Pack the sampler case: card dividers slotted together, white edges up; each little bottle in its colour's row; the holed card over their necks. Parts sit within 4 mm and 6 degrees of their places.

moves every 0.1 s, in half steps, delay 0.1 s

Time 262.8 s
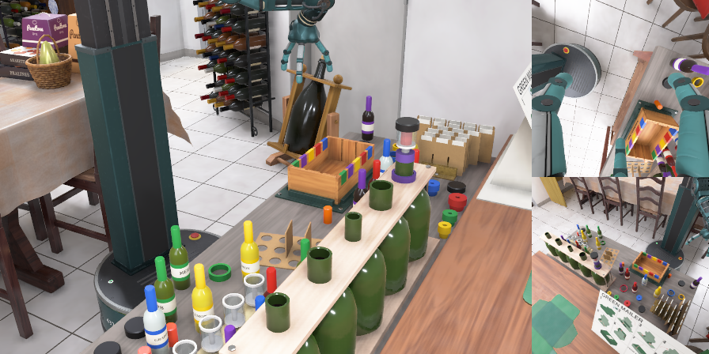C526 R526629692500600500573500431148t500416653i573542653m427542653e474561677

hold
R503500494500502500500t500506500i495497500m505497500
R508500485500508497500t500512500i490494500m510494500
R515500464499518496500t500511500i490494500m510494500
R522500441497528494500t500509500i491495500m509495500
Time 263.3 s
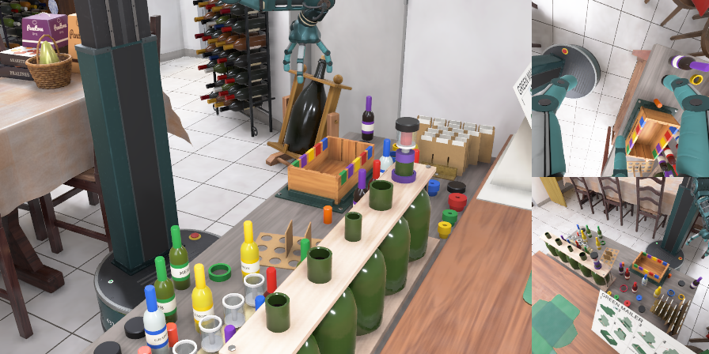C526 R527629690501600500570499429134t500425653i565538653m435538653e474561676

R529500420497536491500t500506500i491495500m509495500
R533500403496542490500t500505500i491495500m509495500
R529500393495546489500t500505500i491495500m509495500
R525498389495548489500t500507500i491495500m509495500
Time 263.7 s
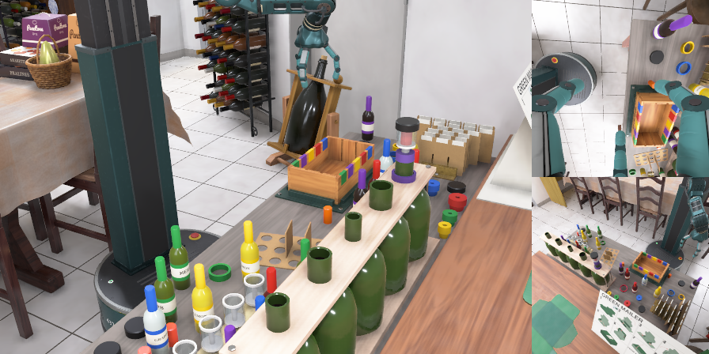C526 R534629670507600496545493411109t500434653i553531653m447531653e473561666

R519498389495548489500t500508500i491495500m509495500
R513496386498548489500t500508500i490494500m510494500
R506496384498548489500t500508500i490494500m510494500
R502494383496548490500t500508500i490494500m510494500
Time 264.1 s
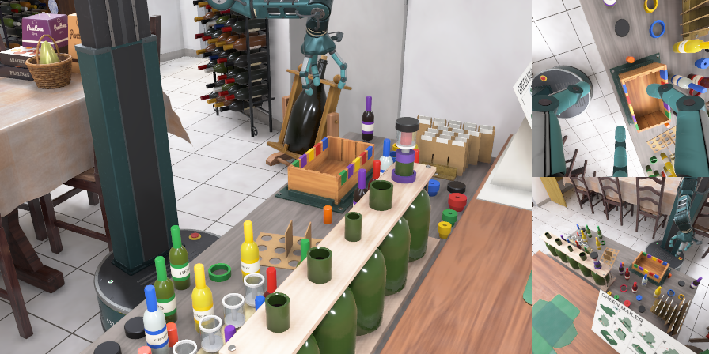C526 R537628650512599491516490402089t500443653i543525653m457525653e471562658

R495494381496548490500t500508500i489494500m511494500
R489492381496548490500t500509500i489494500m511494500
R482492382496548490500t500512500i489494500m511494500
R477490382496548490500t500512500i489493500m511493500
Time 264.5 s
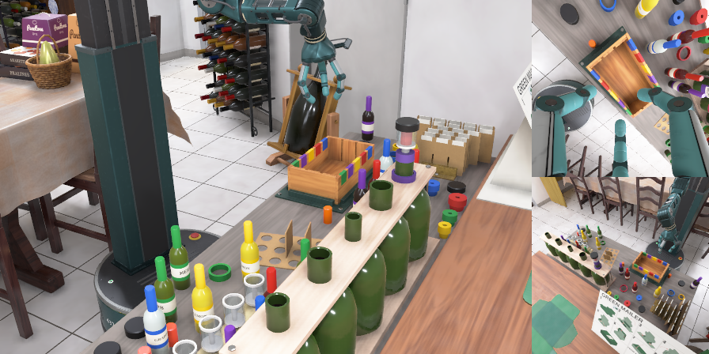C526 R536627625514598485481488403062t500453653i531518653m469518653e466562648

R470492380496550490500t500513499i489493499m511493499
R465490382496550490500t500513499i488493499m512493499
R458488383496548490500t500513500i495497500m505497500
R453488385498548489500t500512500i496498500m504497500
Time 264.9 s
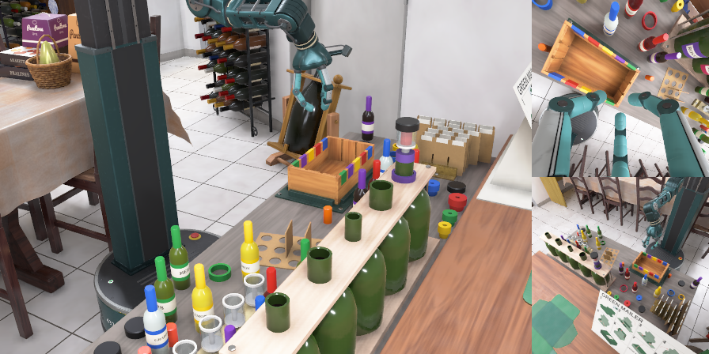C526 R529625600515596478447488416031t500470652i518510652m482510652e461563640

R444488388496548487500t500512500i497498500m503498500
R437488389496548487500t500503499i494496498m506496498
R431486392496548490500t500510495i483490491m517490491
R427486393498548489500t500501500i499500500m501500500
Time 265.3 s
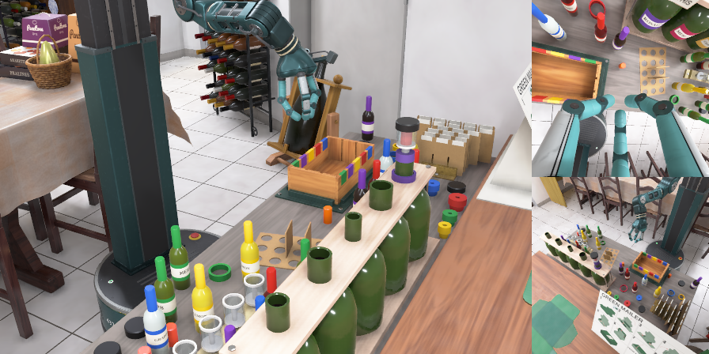C526 R517623577514595471421493438016t500481652i513507652m487507652e453564633

R427486402498544489500t500507498i494497497m506497497
R430488414496540490500t500497503i507504504m493504504
R445490436496530493500t500499501i501501501m499501501
R462492459497520494500t500498502i506503503m494503503
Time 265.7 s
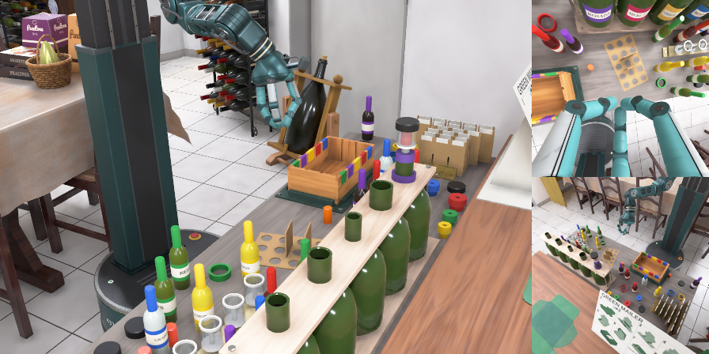C526 R503620558511593466406499465008t500485651i510506651m490506651e445564628

R481496480497510497500
R493498493
hold
R501500501500500500500
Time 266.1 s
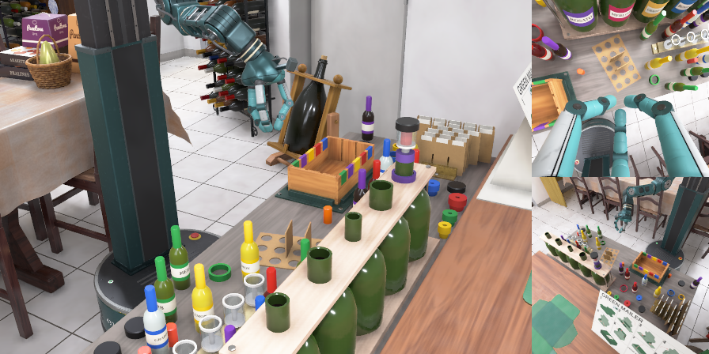C526 R499619554511593464404500471015t500484652i514508652m487508652e443564626

hold
B500500503
B500500512
B500500525
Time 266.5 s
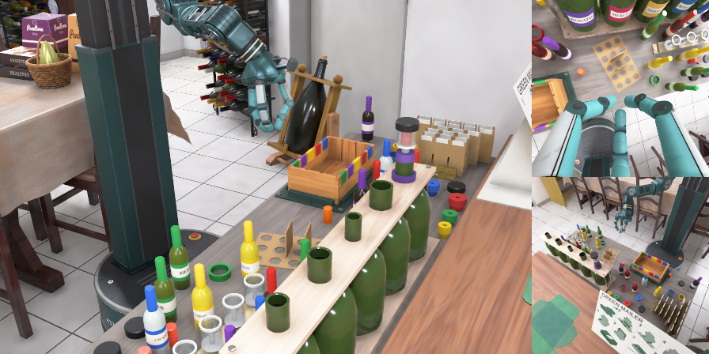C526 R500619554511593464404500471015t500484652i514508652m486508652e443564627

B500500538
R503500503 B500500549
B500500559
R502500503 B500500568
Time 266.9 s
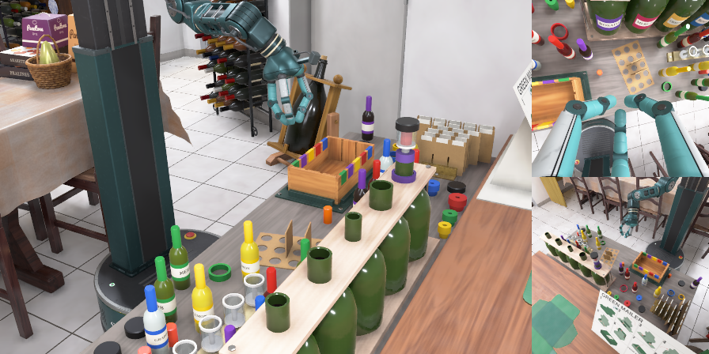C526 R514619566515593466408500460015t500484652i514508652m486508652e448564631

B500500574
R501498502 B500500579
B500500582
R501500502 B500500583
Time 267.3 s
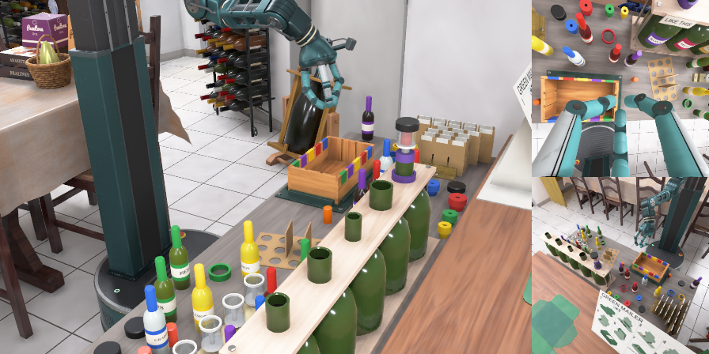C526 R537619593522593470419500442015t500484652i514508652m486508652e459564642

B500500582
B500500579
B500500573
B500500566
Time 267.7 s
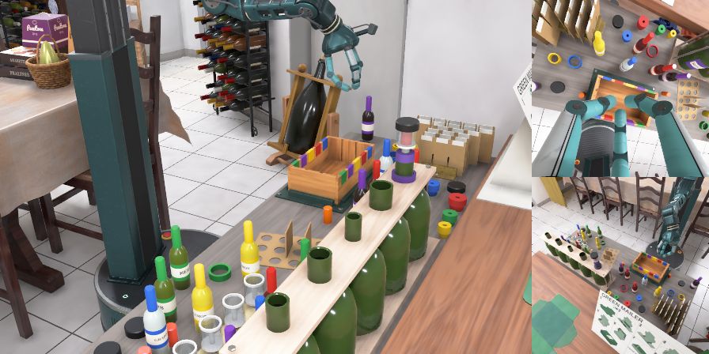C526 R555619627528593475434500425015t500484652i514508652m486508652e468564657

B500500557
R500500498 B500500547
R500500496 B500500535
B500500523
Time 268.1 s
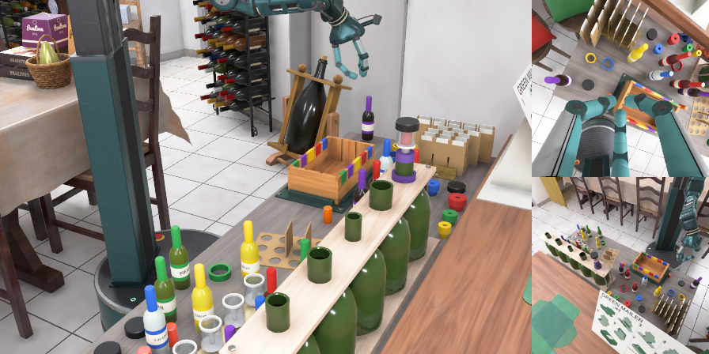C526 R563619653532593480448500415015t500484652i514508652m486508652e473564670

hold
R498498496
hold
hold
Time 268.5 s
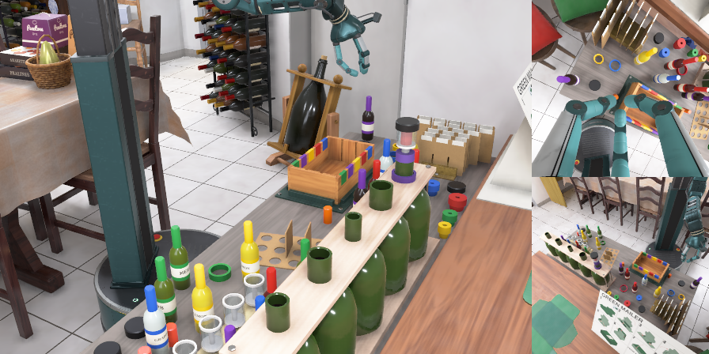C526 R564619656532593481449500414015t500484652i514508652m486508652e473564671

hold
hold
hold
B506500500
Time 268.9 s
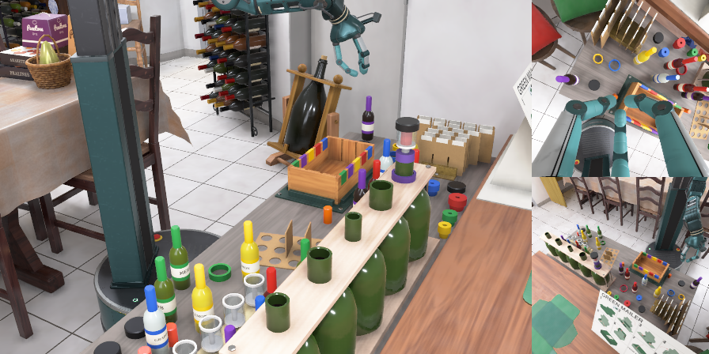C526 R564619655532593481449500414015t500484652i514508652m486508652e473564671

B516500499
B529500499
B541500498
B552500498
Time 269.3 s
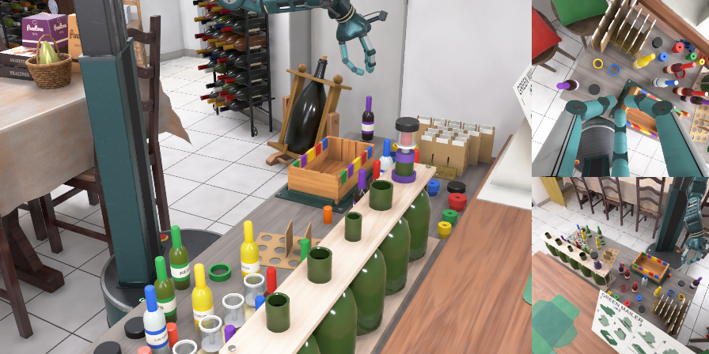C526 R570618655533592481449501414015t500484652i514508652m486508652e478564671

B560500497
B566500496
B569500496
B569500496
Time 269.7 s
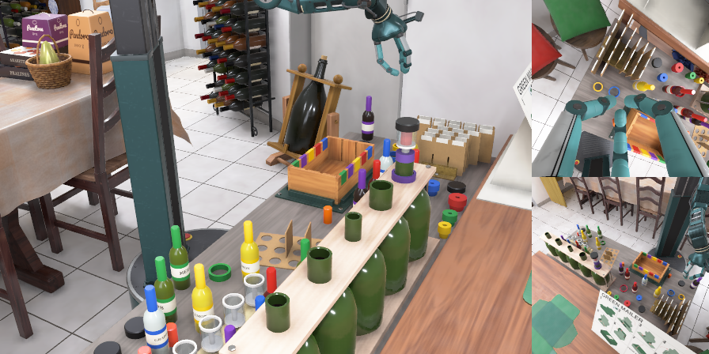C526 R596619653532593481448500414015t500484652i514508652m486508652e502564670

B566500496
B561500496
B555500497
B545500497
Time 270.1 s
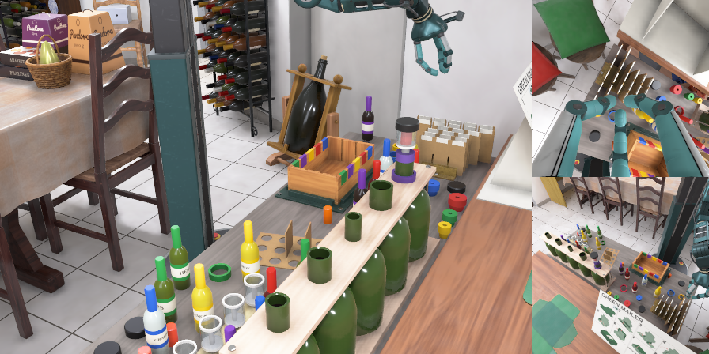C526 R623619651532593480447500415015t500484652i514508652m486508652e529564668

B534500498
B521500499
hold
hold
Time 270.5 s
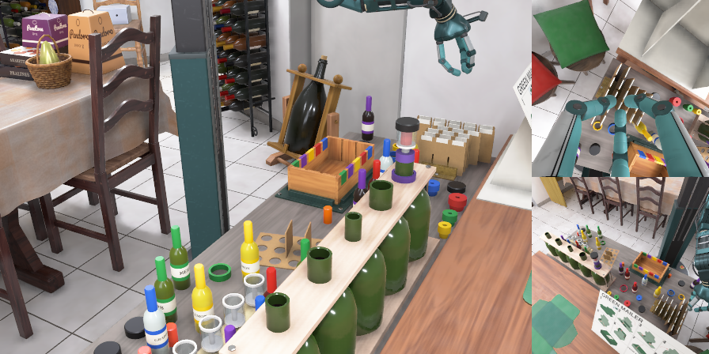C526 R635620649531593480447500415015t500484652i514508652m486508652e544564667

hold
hold
hold
hold
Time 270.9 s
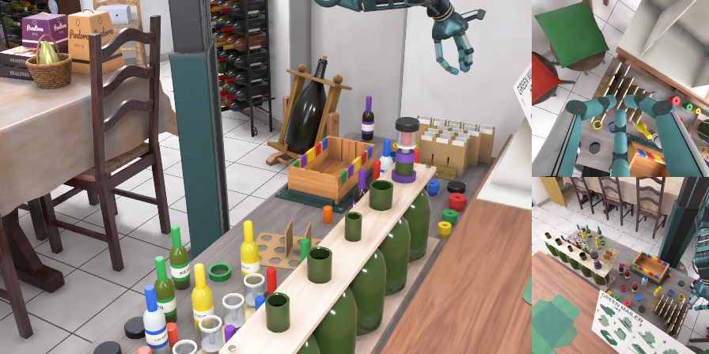C526 R633618650532593480447500415015t500484652i514508652m486508652e544564667

hold
hold
hold
R498484500
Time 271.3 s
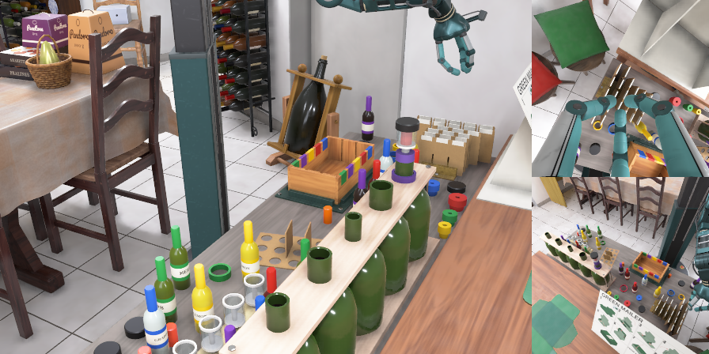C526 R634619650532593480447500415015t500484652i514508652m486508652e544564667

R500472500
R502462502
R500464504
R498482510
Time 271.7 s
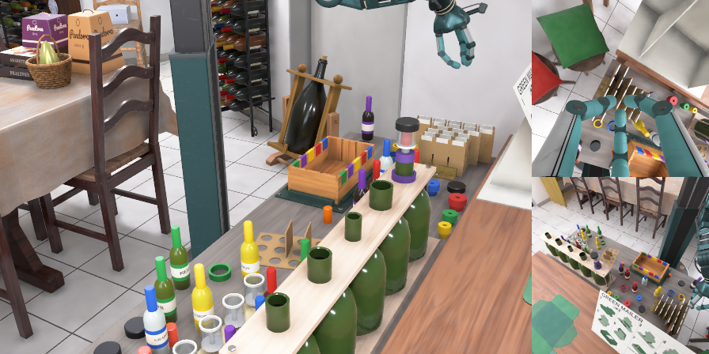C526 R634613650532593480447500415015t500484652i514508652m486508652e544564668

R496508514500498500500
R496538514
R498554510500498500500
R498552506
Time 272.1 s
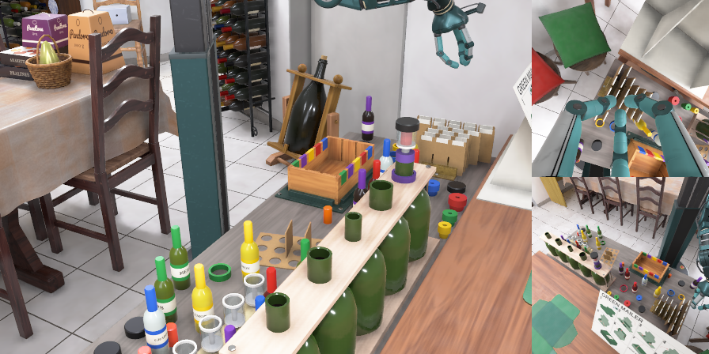C526 R634616652532593480448500415015t500484652i514508652m486508652e543565669

R498536502500498500500
R498518500
hold
hold
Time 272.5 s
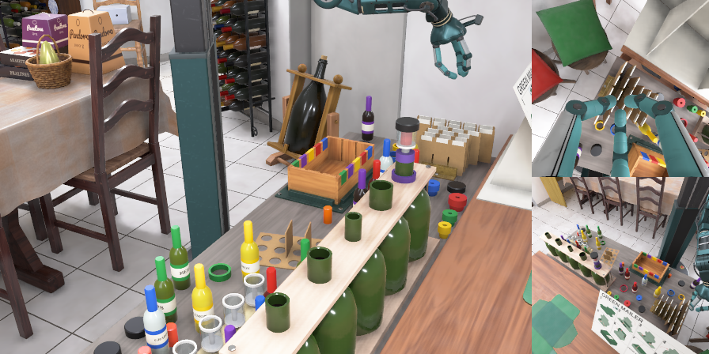C526 R634623653532593481449500414015t500484652i514508652m486508652e543565669

R500500500
hold
R500508500e500508500
R500520500e500522500
R500536500e500536500
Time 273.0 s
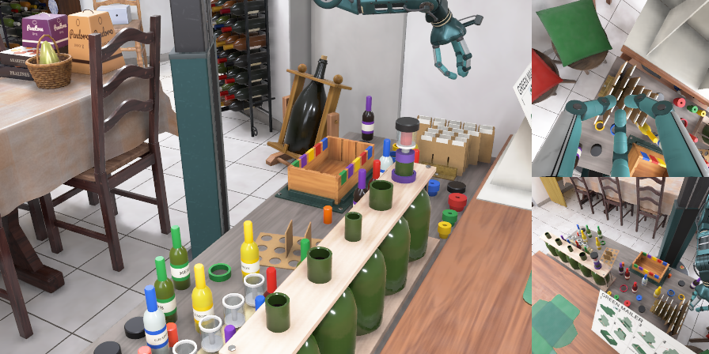C526 R634623653532593481449500414015t500484652i514508652m486508652e543566669

R500548500e500542500
R500556500e502542500
R500550500e500542500
R500544500e500542500
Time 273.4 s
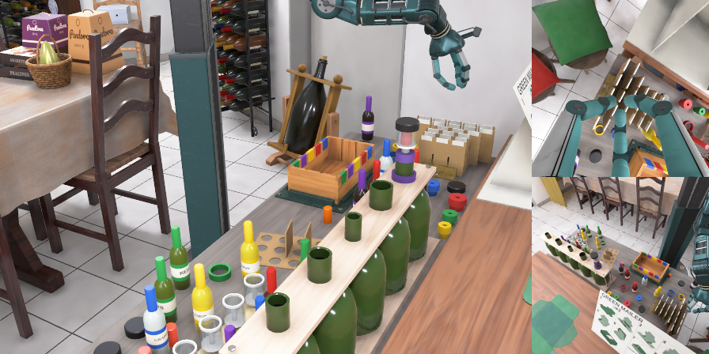C526 R633633653532593481449500414015t500484652i514508652m486508652e543574669

R500540500e500542500
R500540500e500542500
R500540500e500544500
R500542500e500544500
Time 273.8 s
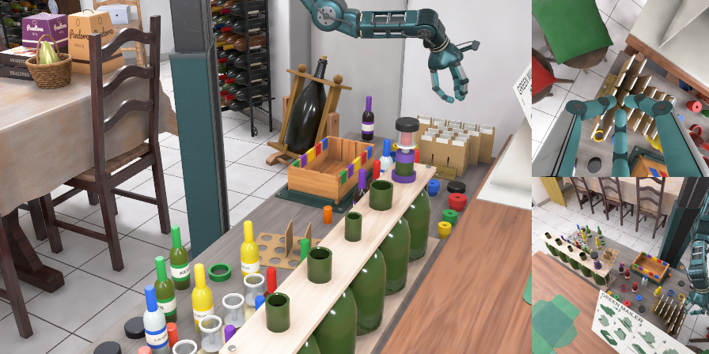C526 R633643653532593481449500414015t500484652i514508652m486508652e543584669

R500542500e500544500
R500540500e500544500
R500534500e500544500
R500520500e500534500
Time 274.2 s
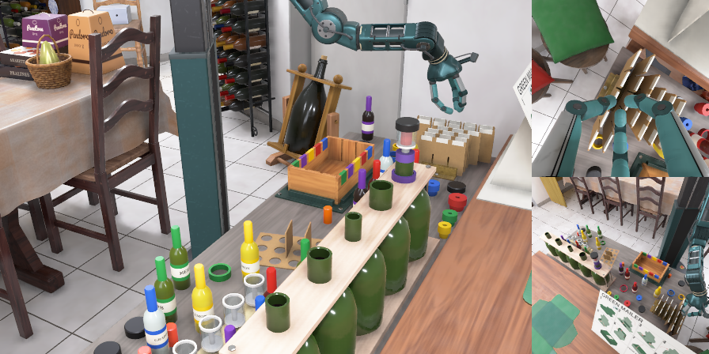C526 R634650653532593481449500414015t500484652i514508652m486508652e543591669

hold
R500500500
hold
hold
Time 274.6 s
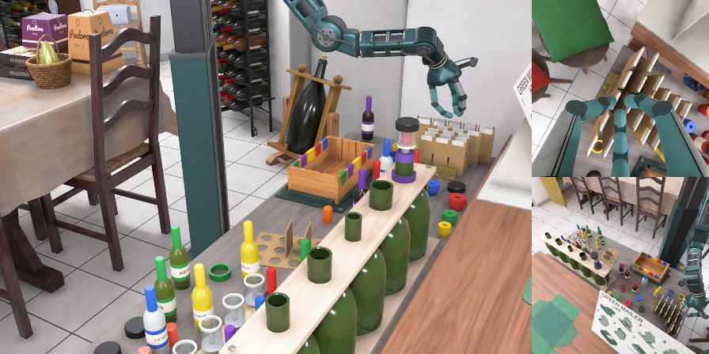C526 R634652653532593481449500414015t500484652i514508652m486508652e543596669

hold
R500512500
R500522498
R502528498
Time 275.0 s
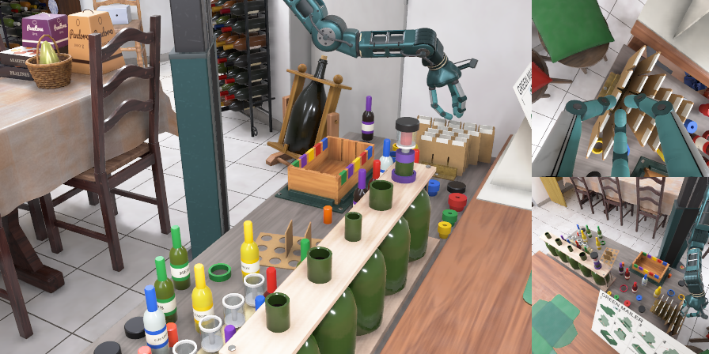C526 R633654653532593481449500414015t500484652i514508652m486508652e543595669

R502528500
R500524500
R500516500t500503500i498499500m502499500
R500508500t500505500i496497500m504497500
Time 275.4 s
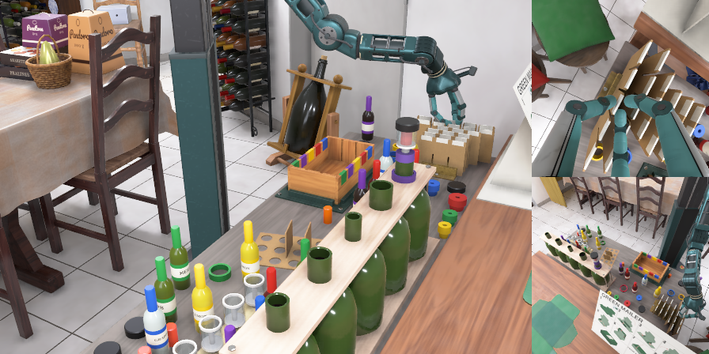C526 R634659653532593481449500414015t500484652i514508653m486508653e544595668

R500504500t500505500
R500504500t500505500i495497500m505497500
Rt500501500i495497500m505497500
R500504500i495497500m500500499
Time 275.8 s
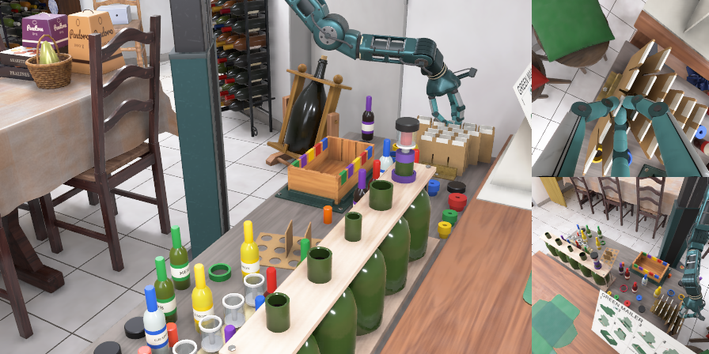C526 R634660653532593481449500414006t500489653i510506653m490506653e544594668

Rt500502499i497499499m503499499
Rt500509496i492495495m509495495
Rt500514493i486492490m516491491
Rt500517491i481489486m519489487
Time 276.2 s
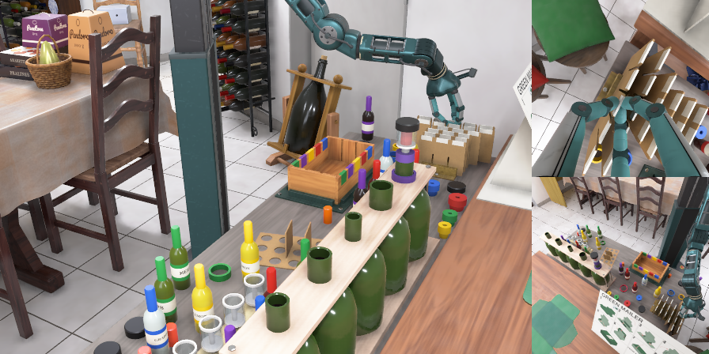C526 R634660653532593481449500414002t500489653i507504653m493504652e544594668

Rt500517491i482489487
R500500500i483490488m517490488
R500486500t500516491i483490488
R500466500
R500448500
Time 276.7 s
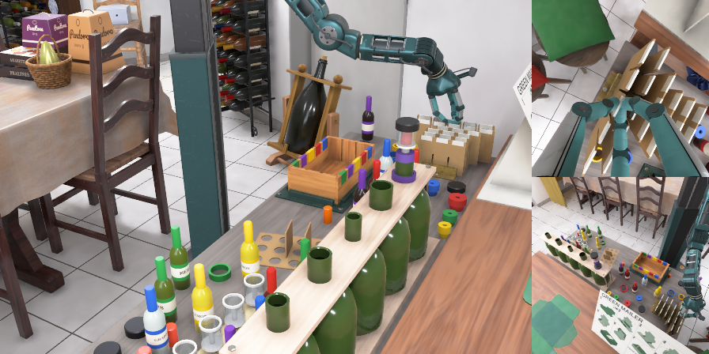C526 R634659653532593481449500414000t500490653i507504652m494504652e544594668

R500434500i484489488m516489489
R500418500i484489488m516489489
R498400500i484489488m516489489
R486392496i484489488m516489489
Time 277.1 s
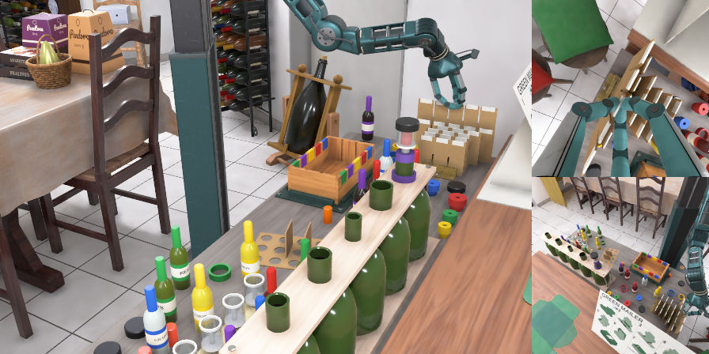C526 R634644653533593481449500414000t500490652i507504652m493504652e543595669

R472394489500502500500i484489488m516489489
R455414484500512500500i484489488m516489489
R441436480500522500500i484489488m515489489
R431460476500532500500i484489488m515488489
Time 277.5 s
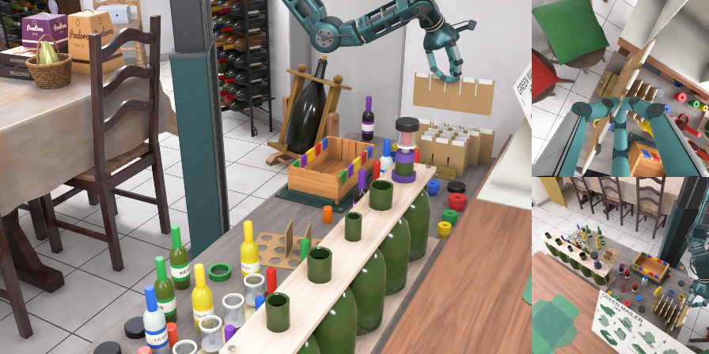C526 R627624650532592479444501417000t500490652i507504652m493504652e542596668

R425474473500538500500i484488488m515488489
R423488473500540500500i484488488m515488489
R421496473500538500500i485488488m515488489
R421500473500538500500i485488488m515488489
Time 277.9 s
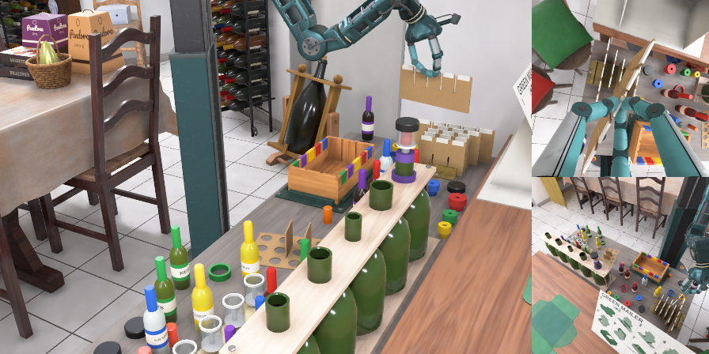C526 R609619644525592471423501436000t500490652i507504652m493504652e530603670

R421502471500540500500i485488489m515488489
R421502471500540500500t500517491i485488489m515488489
R421502471500540500500i485488489m515488489
R423500473500540500500i485488489m515487489
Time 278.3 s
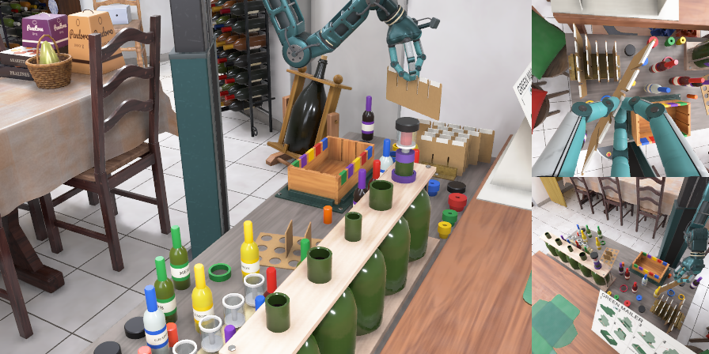C526 R593620638517592466408502460000t500490653i507504652m493504652e520608672

R423500473500540500500i485488489m514487489
R421502471500538500500i485487489m514487489
R421502471500538500500i485487489m514487489
R421500473498540500500i485487489m514487489
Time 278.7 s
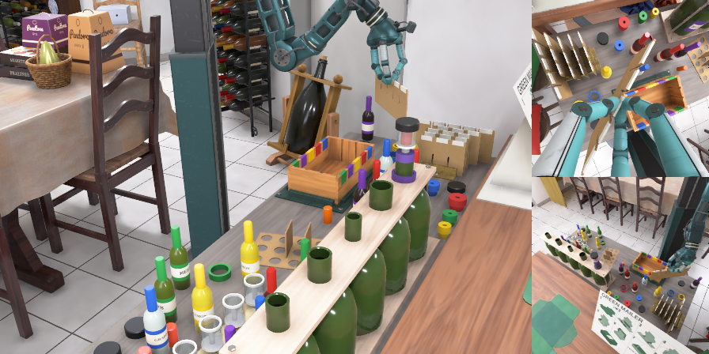C526 R578620633509592463401503483000t500490653i507504652m493504652e513610674

R421500473498540500500i485487488m514487489
R421502471500540500500i485487488m514487489
R421502471500540500500i486487488m514487489
R423500471500540500500i486487488m514487489
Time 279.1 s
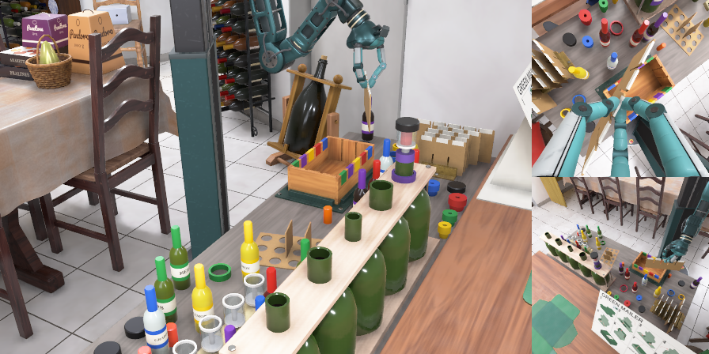C526 R562620627499592462401504512000t500490653i507504652m493504652e505612677

R423502471500538500500t500516491i482490487m518490487
R423506471500538500500
R425516473500538500500
R433532474500532500500
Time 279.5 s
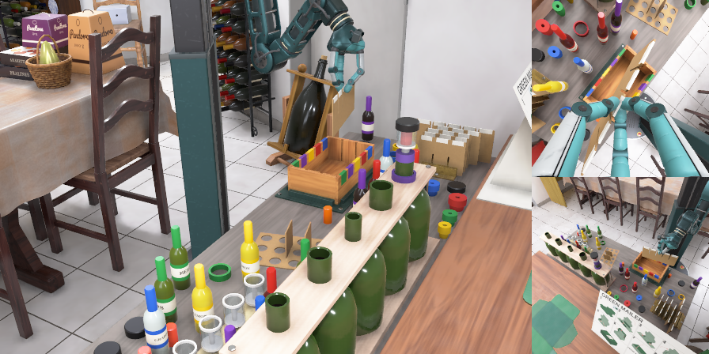C526 R546621621489593464408504538000t500490653i507504652m494504652e499613679

R443552480500522502500
R464562487498510502500
R480562495498504500500
R494548498
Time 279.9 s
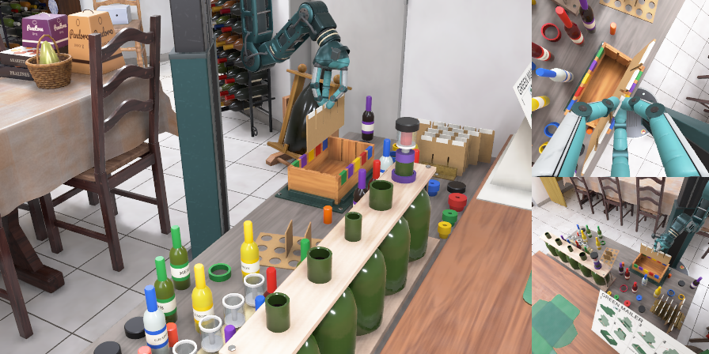C526 R535631617484592465414504550000t500490653i507504652m494504652e492614686

R498532500
R502514500
R500506500
hold
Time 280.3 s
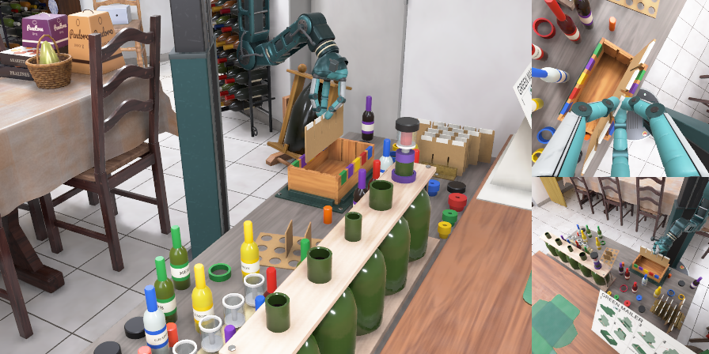C526 R535637617484592465414505551000t500490653i507504652m494504652e488613690

R500500500
hold
R500504498
R500510496502500502500
R500514498
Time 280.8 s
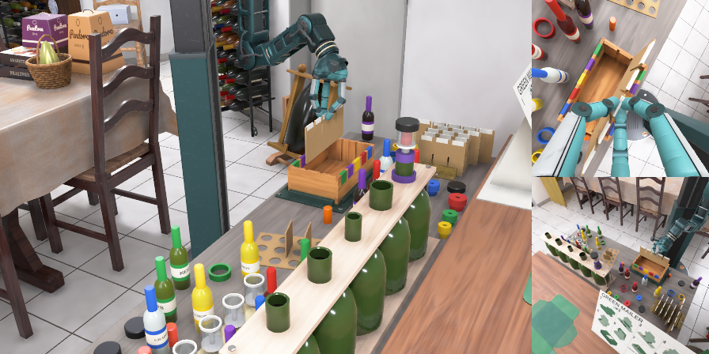C526 R535638617484593465414504551000t500490653i507504652m494504652e488613690

R500514498502500500500
R500516500
R500516500
R500516500
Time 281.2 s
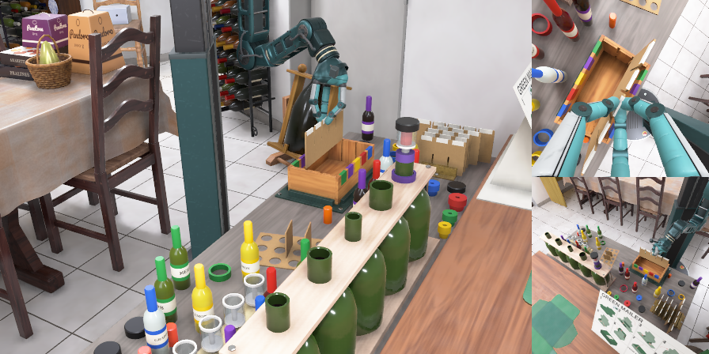C526 R535641617484593467414503551000t500490653i507504652m494504652e488613690

R500514500
hold
hold
R500500500
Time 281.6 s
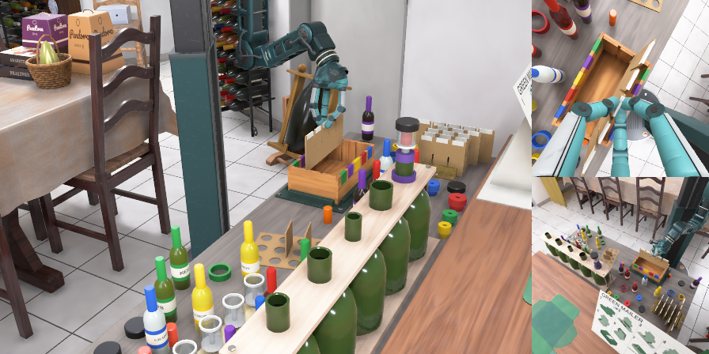C526 R535643617484593467414503551000t500490653i507504652m494504652e487613691

hold
R500502500
R500514500
R500528500
R500542500
R500548500
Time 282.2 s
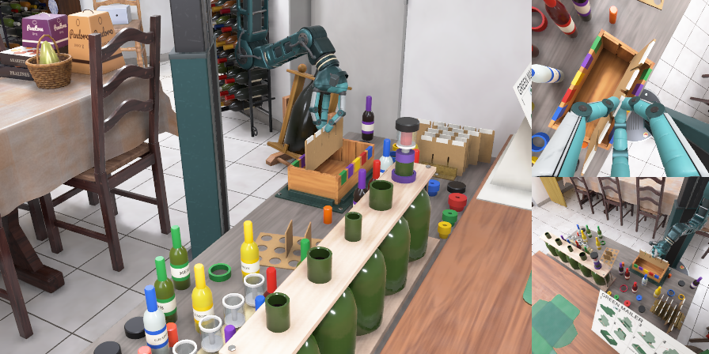C526 R535647617484593467414503551000t500490653i506504652m494504652e487613691

R500548500
R500542500t500512494i487492491m513492492
R500532500500500500500t500504498i495497497m505497497
R500522500t500499500i501500500m499500500
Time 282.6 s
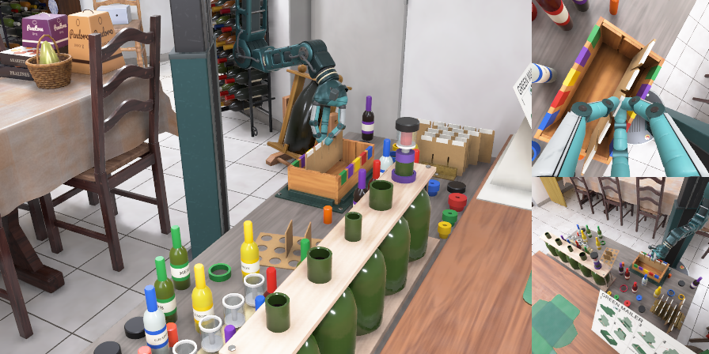C526 R535656617484593467414503551001t500489653i507504652m493504652e485613693

R500510500t500499500
Rt500499500i501501500m499501500
hold
R500500500t500500499
R500498500t500499499i502501499m498501499
R500484500t500497499i503502499m497502499
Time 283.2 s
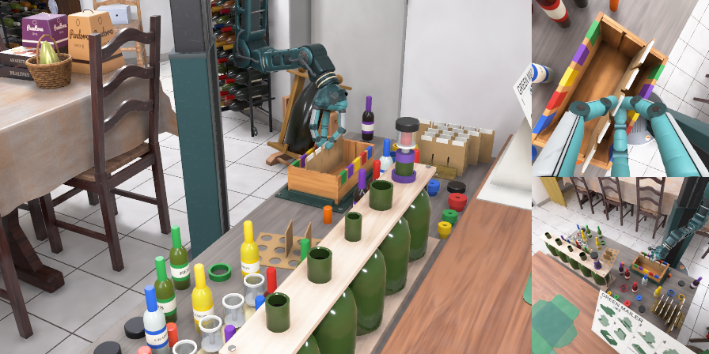C526 R535658617484593467414503551005t500487653i508505652m492505652e485613693

R502466500500498500500i502501500m498501500
R506450502500490500500i504502501m496502501
R512440506500480502500
R530446511500474502500
